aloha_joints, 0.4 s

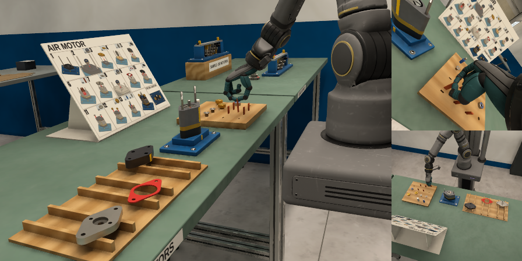R joints 50 14 4 124 62 29 -100, 394 -222 64, 0 0 -100, 100 2 0, 0, tips 15 32 90, 16 44 92, 6 36 54. Torso joints 562. Base. Camera 50 783 306, 41 -86 -29, -91 -42 -5
[0.877, 0.250, 0.074, 2.166, 1.083, 0.511, -1.746, 0.00, 0.015, 0.032, 0.090, 0.016, 0.044, 0.092, 0.006, 0.036, 0.054, 0.562, 0.000, 0.000, 0.000]

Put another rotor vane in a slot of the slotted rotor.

[0.748, 0.004, 0.103, 2.114, 0.811, 0.721, -1.410, 0.00, 0.015, 0.036, 0.088, 0.016, 0.040, 0.090, 0.006, 0.037, 0.053, 0.562, 0.000, 0.000, 0.000]
